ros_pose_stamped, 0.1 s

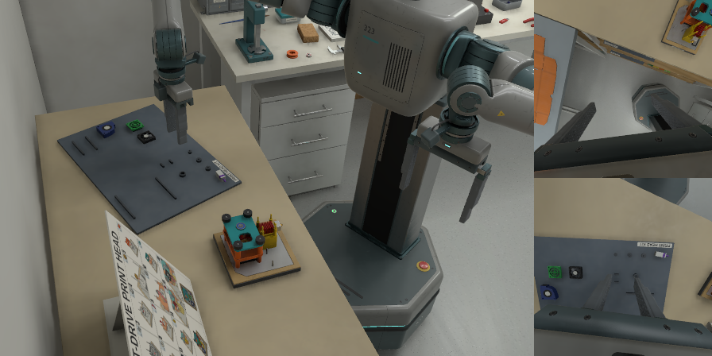R 565 -330 116, 0 1 -100, 25 97 1, 52. L 453 346 251, 0 0 -100, 0 -100 0, 128. Base. Camera 1342 647 1043, -58 -49 -66, -67 74 4
right_pose: {position: {x: 0.5651, y: -0.3296, z: 0.1164}, orientation: {x: -0.127, y: -0.992, z: -0.003, w: 0.002}}
right_gripper: {position: 0.0517}
left_pose: {position: {x: 0.4534, y: 0.3465, z: 0.2508}, orientation: {x: 1.000, y: 0.001, z: -0.001, w: 0.000}}
left_gripper: {position: 0.1280}
base: {forward: 0.0000, left: 0.0000, turn_left: 0.000}

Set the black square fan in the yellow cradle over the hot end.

right_pose: {position: {x: 0.5594, y: -0.4167, z: 0.0881}, orientation: {x: -0.101, y: -0.995, z: 0.001, w: 0.003}}
left_pose: {position: {x: 0.4535, y: 0.3462, z: 0.2510}, orientation: {x: 1.000, y: 0.001, z: -0.001, w: 0.000}}
